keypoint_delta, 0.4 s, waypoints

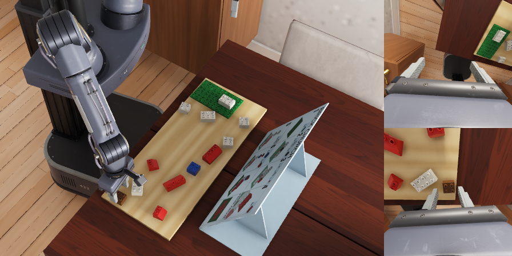R -176 1331 746, 0 100 0, -47 0 -88, 48. L 190 1144 1364, 0 100 0, -36 0 -93, 110. Base. Camera 1391, 2 81 59, 100 -3 0

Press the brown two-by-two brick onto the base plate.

R498514500 L500500501501500499501501499 B500500500
